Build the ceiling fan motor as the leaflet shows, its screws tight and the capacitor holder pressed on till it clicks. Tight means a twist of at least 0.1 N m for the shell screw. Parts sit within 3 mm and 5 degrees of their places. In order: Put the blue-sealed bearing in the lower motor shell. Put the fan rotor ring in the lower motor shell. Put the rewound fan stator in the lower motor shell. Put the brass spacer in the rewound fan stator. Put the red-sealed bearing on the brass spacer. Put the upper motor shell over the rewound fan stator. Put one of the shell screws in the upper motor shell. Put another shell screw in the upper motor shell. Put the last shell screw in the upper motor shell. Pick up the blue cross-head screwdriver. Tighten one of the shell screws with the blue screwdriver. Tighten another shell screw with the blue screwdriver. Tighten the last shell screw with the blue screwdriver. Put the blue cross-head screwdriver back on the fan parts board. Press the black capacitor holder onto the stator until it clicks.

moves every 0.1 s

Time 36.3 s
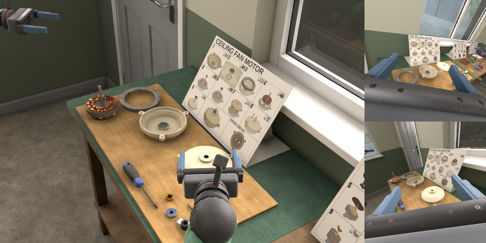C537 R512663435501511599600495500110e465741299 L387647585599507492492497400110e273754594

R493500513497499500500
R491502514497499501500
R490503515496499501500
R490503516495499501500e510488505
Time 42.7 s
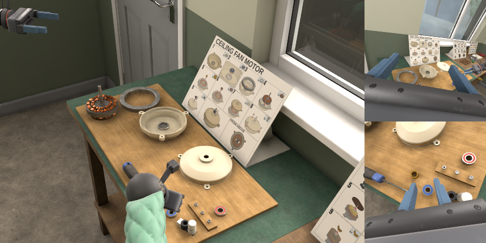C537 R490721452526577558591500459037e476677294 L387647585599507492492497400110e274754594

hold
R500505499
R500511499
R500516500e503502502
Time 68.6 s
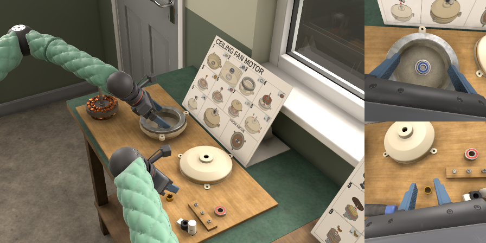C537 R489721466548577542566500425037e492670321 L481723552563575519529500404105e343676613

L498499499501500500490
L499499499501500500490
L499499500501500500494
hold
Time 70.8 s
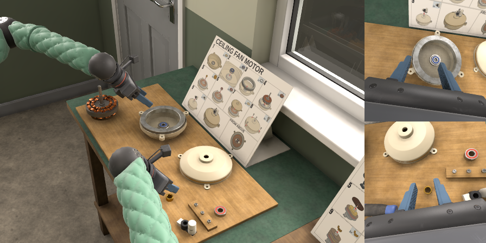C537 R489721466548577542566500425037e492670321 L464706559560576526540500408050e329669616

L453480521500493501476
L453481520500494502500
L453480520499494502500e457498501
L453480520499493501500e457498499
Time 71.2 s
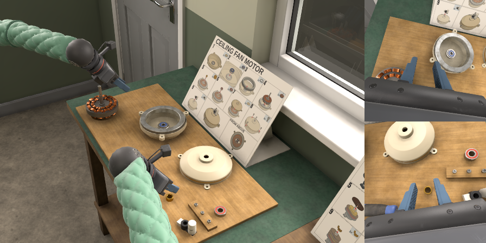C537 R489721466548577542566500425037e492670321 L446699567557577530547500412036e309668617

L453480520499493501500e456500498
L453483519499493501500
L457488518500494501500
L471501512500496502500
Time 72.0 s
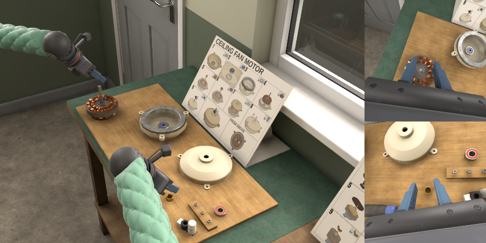C537 R489721467548577542566500425037e492670321 L424697577552578535557500418036e285672615

hold
hold
hold
L501498498
hold
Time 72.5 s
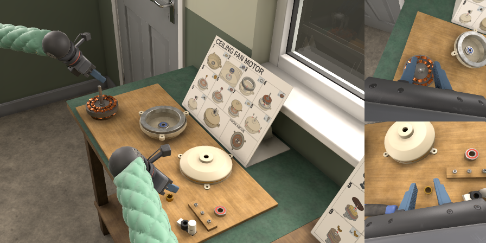C537 R489721467548577542566500425037e492670321 L424696577552578535557500418036e285672615

hold
hold
L499507499
L498516499
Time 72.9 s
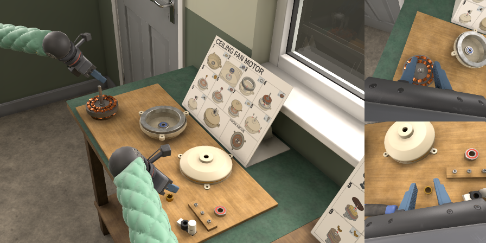C537 R489721466548577542566500425037e492670321 L424698577552578535557500418036e285672615

L498525500
L499529499
L499525499e503505500
L500516499
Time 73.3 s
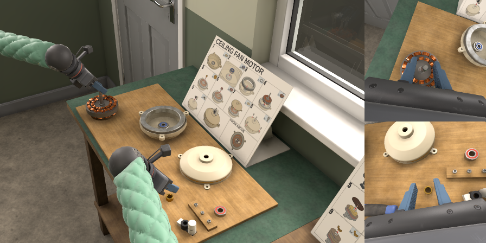C537 R489721467548577542566499425037e492670321 L424709577551578535557500418036e284676615

L499507499
hold
hold
L500498499500500500464
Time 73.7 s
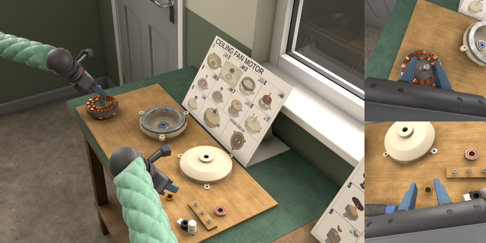C537 R489721466548577542566500425037e492670321 L423712577552578535557500418036e283676615

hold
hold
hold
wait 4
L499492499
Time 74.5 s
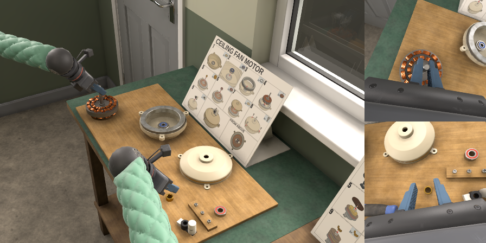C537 R489721466548577542566500425037e492670321 L424711577552578535557500418011e284676615

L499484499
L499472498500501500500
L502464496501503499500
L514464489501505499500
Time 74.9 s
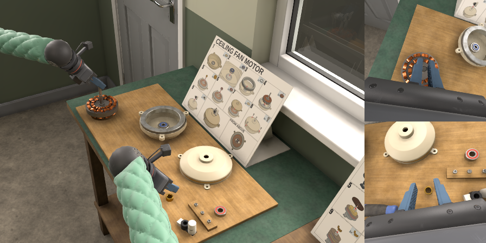C537 R489721467548577542566499425037e492670321 L424703577552578534555500416013e284674615

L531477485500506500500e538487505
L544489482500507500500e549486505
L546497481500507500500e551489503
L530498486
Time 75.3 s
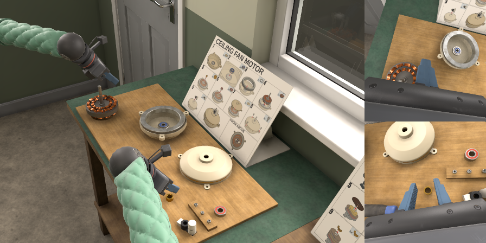C537 R489721466548577542566500425037e492670321 L438697571555578530548500412000e302668617

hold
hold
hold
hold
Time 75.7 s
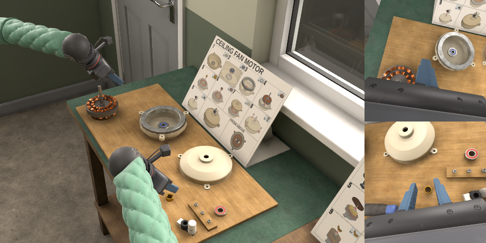C537 R489721466548577542566499425037e492670321 L443696569556578529546500411000e305668617

L500498500
L497493500500499500500
L491489502500497500536
L479490508500495500500
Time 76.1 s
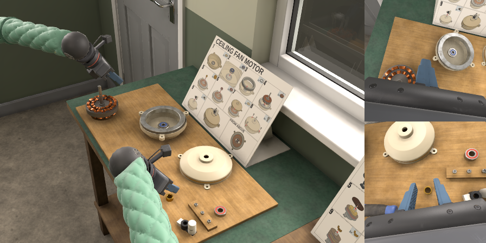C537 R489721466548577542566500425037e492670321 L442695569555578529548500412000e304667617

L468494513501494500500
L463498516500494500500
L463500516500494500500
L475505511500496500500
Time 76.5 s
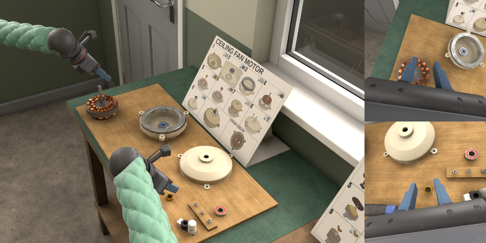C537 R489721466548577542566500425037e492670321 L427694576552578534555500417036e289670616

L488508504
L496506500500499501500
hold
hold
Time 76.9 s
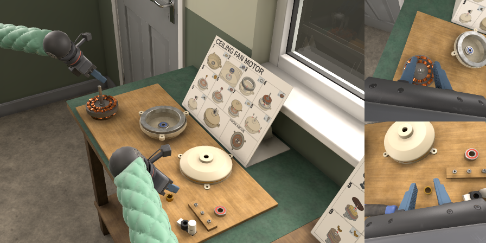C537 R489721466548577542566500425037e492670321 L424697577551578535557500418036e285672615

L499498499
L499500499
L499507499e503500500
L498515499e500502500
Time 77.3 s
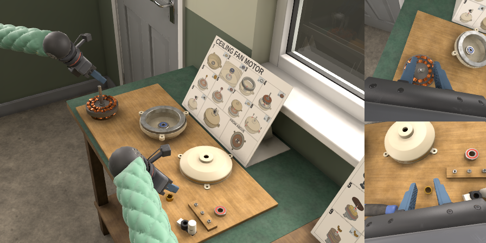C537 R489721466548577542566500425037e492670321 L424698577551578535557500418036e285672615

L498523499
L499528499
L499525499
L499517499
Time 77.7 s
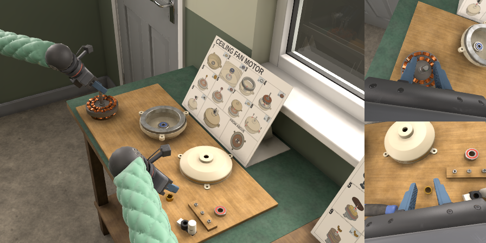C537 R489721466548577542566500425037e492670321 L423709577551578535557500418036e284675615

L499507498
L500501498
hold
L500498499500500500464
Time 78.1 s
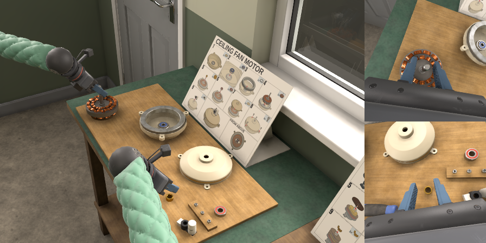C537 R489721466548577542566500425037e492670321 L423711577551578535557500418036e284676615

hold
hold
hold
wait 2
L499492499
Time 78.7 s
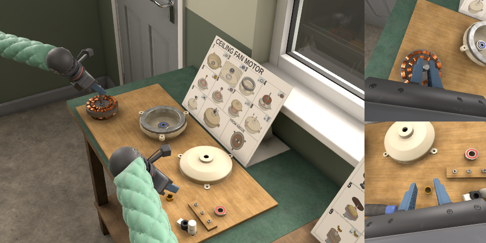C537 R489721466548577542566500425037e492670321 L424711577551578535557500418011e284676615

L499484499
L499473499501501499500
L502465496501503498500
L514462490501505499500e520484502
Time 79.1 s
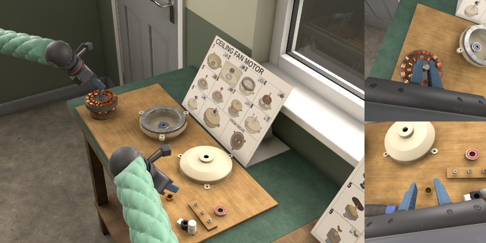C537 R489721467548577542566499425037e492670321 L424704577552579534555500417011e284674615

L530467484501506499500
L543478480501507499500
L546491479500507499500
L546494479500506499500e554492501
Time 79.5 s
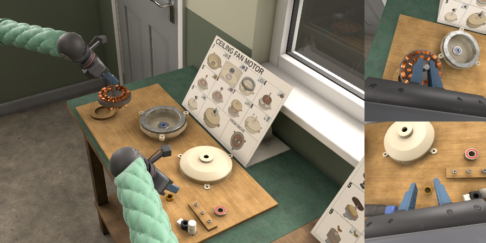C537 R489721466548577542566500425037e492670321 L438697571554578530548500412011e301669617

L546493478501506500500e556490499
L546492477501506500500e556491497
R499498498 L546493477500506500500e553492495
L547493477500507500500e553494493
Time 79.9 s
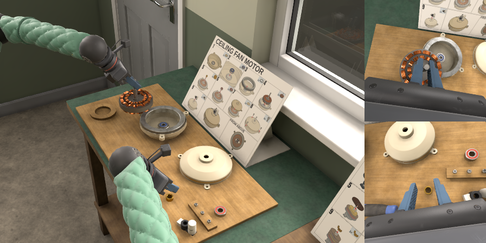C537 R489721467548577542566499425037e492670321 L458696563557578525540500408011e323665616

L545494478500507500500e550498492
L542497479500506499500e546498491
L536502482501505499500e540500491
L522508488501503500500e528505494
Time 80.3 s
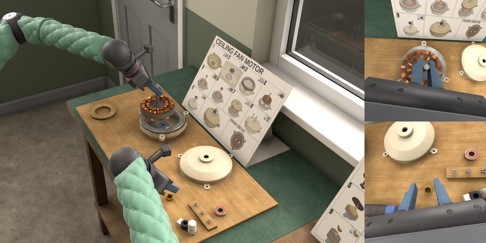C537 R489721466548577542566500425037e492670321 L480698553559578519530500405011e342664612

L509510495e516509497
L500504499e507506499
Le504501499
L497494499
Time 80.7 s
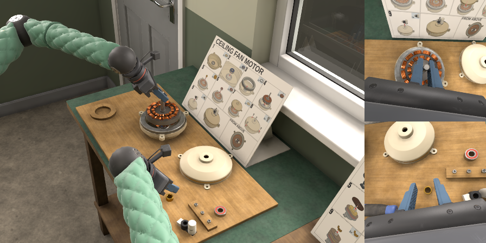C537 R489721466548577542566500425037e492670321 L482702552559578519529500404011e345665612

hold
hold
L498495500500500499500
L498497500
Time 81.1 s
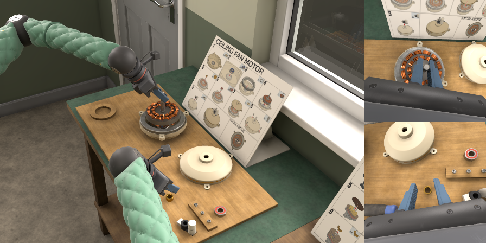C537 R489721466548577542566500425037e492670321 L483702552559578519529500404011e345665612

L498501501
L498504500
L497504500
L497503499
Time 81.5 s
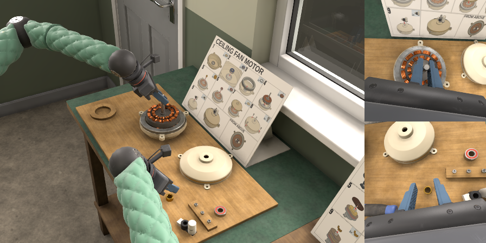C537 R489721466548577542566500425037e492670321 L482706553560578518529500404011e344667612

L498503499
L498506500
L499504500
L498501500
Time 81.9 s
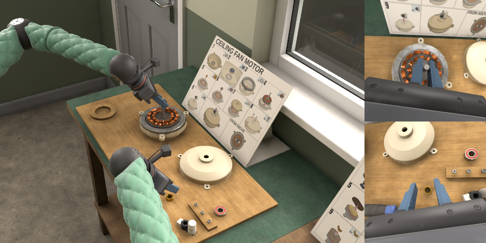C537 R489721466548577542566500425037e492670321 L482709553559578518529500404011e344669612

hold
hold
hold
L499500500500500500511
hold
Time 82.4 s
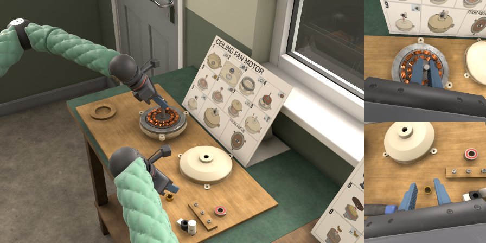C537 R489721466548577542566500425037e492670321 L482710553560578518530500404011e344670612

hold
hold
hold
hold
